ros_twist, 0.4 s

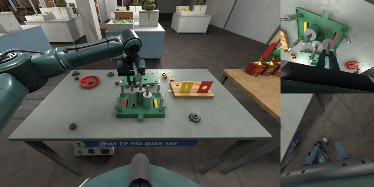R 198 -445 976, -1 0 -100, -65 -76 0, 50. L 542 41 1003, 30 4 -95, -10 99 1, 13. Base. Head 0 41. Camera 114 0 1307, 75 0 -66, 0 -100 0

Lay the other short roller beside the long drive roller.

right_twist: {linear: {x: 0.000, y: 0.000, z: 0.000}, angular: {x: 0.00, y: 0.00, z: 0.00}}
right_gripper: {position: 0.050}
left_twist: {linear: {x: 0.010, y: -0.006, z: -0.010}, angular: {x: -0.02, y: 0.09, z: -0.02}}
left_gripper: {position: 0.000}
cmd_vel: {linear: {x: 0.000, y: 0.000}, angular: {z: 0.000}}
head: {pan: 0.00, tilt: 0.00}
